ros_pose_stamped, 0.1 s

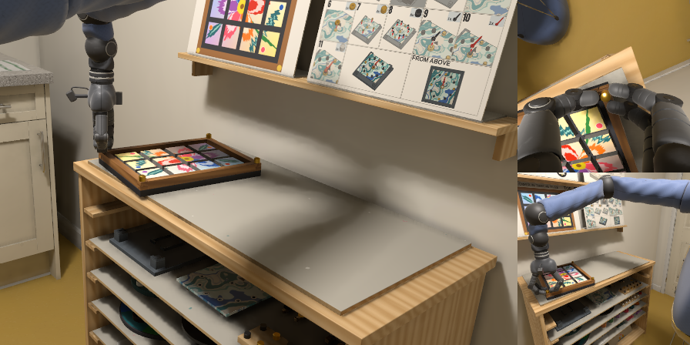R 702 172 49, -1 0 -100, 70 72 -1, 13, tips 0 -19 159, 15 17 160, -15 16 159. Base. Camera -245 -902 493, 80 50 -33, 55 -83 7
pose: {position: {x: 0.7017, y: 0.1725, z: 0.0492}, orientation: {x: -0.375, y: -0.927, z: 0.001, w: 0.006}}
gripper: {position: 0.0126}
thumb: {thumb_x: 0.0000, thumb_y: -0.0188, thumb_z: 0.1586}
index: {index_x: 0.0152, index_y: 0.0168, index_z: 0.1604}
middle: {middle_x: -0.0152, middle_y: 0.0158, middle_z: 0.1594}
base: {forward: 0.0000, left: 0.0000, turn_left: 0.000}

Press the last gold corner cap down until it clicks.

pose: {position: {x: 0.7017, y: 0.1719, z: 0.0501}, orientation: {x: -0.375, y: -0.927, z: 0.001, w: 0.006}}
gripper: {position: 0.0130}
thumb: {thumb_x: 0.0000, thumb_y: -0.0187, thumb_z: 0.1586}
middle: {middle_x: -0.0152, middle_y: 0.0174, middle_z: 0.1604}
